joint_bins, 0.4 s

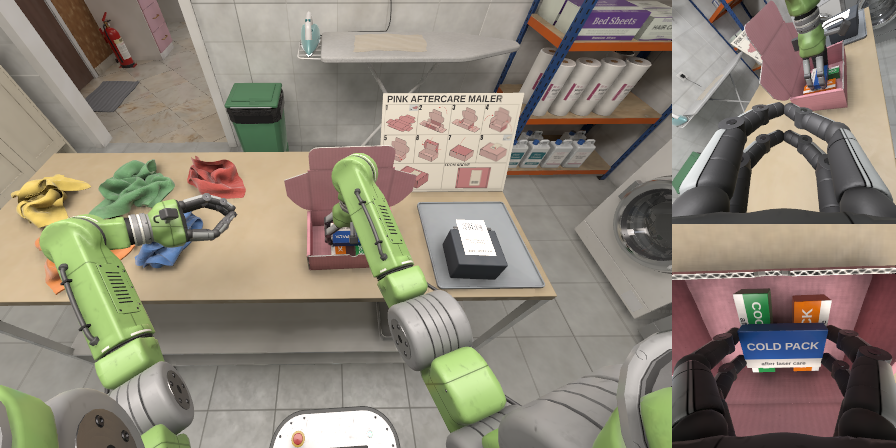R joints -16 -1 74 33 40 -122 -32, 570 -66 871, 14 0 -99, 1 100 0, 90, tips 18 -54 147, 18 52 147, -18 52 147, -18 -54 147. L joints 34 -25 86 46 113 -122 23, 533 216 1020, 48 -80 -35, -80 -25 -54, 0, tips 18 6 146, 18 -7 146, -18 -6 146, -18 7 146. Torso joints 666. Base. Head -3 52. Camera 109 -3 1506, 62 -4 -78, -6 -100 0

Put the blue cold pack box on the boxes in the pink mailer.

128 128 128 128 128 128 128 190 128 119 128 128 141 128 128 142 128 128 112 128 128 128 128 128 128 128 128 0 128 128 128 128 128 128 128 128 128 128 128 128 128 128 128 128 128 128
